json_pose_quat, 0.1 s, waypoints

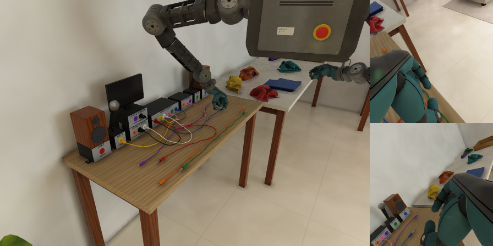R 345 -98 369, 8 89 -44, 99 -2 15, 9, tips 18 30 106, 18 64 108, 7 43 75, -10 40 66. L 223 303 167, -27 -17 -95, -83 54 14, 9, tips 17 -30 107, 18 -64 108, 6 -43 74, -10 -40 66. Base. Camera -986 45 726, 83 32 -46, 36 -93 -1
{"right": {"position": [0.345, -0.098, 0.369], "rotation": [0.321, -0.576, -0.623, -0.420], "gripper": 0.009, "thumb": [0.018, 0.030, 0.106], "index": [0.018, 0.064, 0.108], "middle": [0.007, 0.043, 0.075], "ring": [-0.010, 0.040, 0.066]}, "left": {"position": [0.223, 0.303, 0.167], "rotation": [0.160, 0.481, -0.862, 0.008], "gripper": 0.009, "thumb": [0.017, -0.030, 0.107], "index": [0.018, -0.064, 0.108], "middle": [0.006, -0.043, 0.074], "ring": [-0.010, -0.040, 0.066]}, "base": [0.000, 0.000, 0.000]}

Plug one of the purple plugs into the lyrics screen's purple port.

{"right": {"gripper": 0.010, "index": [0.017, 0.064, 0.108], "ring": [-0.010, 0.041, 0.065]}, "left": {"position": [0.183, 0.346, 0.142], "rotation": [0.161, 0.415, -0.894, -0.058], "thumb": [0.018, -0.029, 0.107], "index": [0.017, -0.064, 0.108], "middle": [0.007, -0.043, 0.073]}, "base": [0.000, 0.000, 0.001]}
